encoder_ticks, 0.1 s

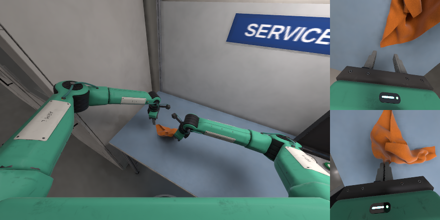R joints 51 37 -76 112 -128 72 17, 515 -73 86, 20 28 -94, 82 -58 0, 2. L joints 87 17 -115 77 -87 64 -42, 647 70 86, 0 1 -100, -98 21 0, 48. Torso joints 780. Base. Head 0 46. Camera 137 -1 722, 70 0 -72, 0 -100 0
2631,2466,1182,3322,589,2871,2243,2,3035,2237,736,2920,1053,2773,1570,48,780,0,0,2048,2048,2568

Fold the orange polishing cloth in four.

2631,2466,1182,3322,589,2871,2244,0,3030,2233,732,2923,1045,2767,1672,48,780,0,0,2048,2049,2568
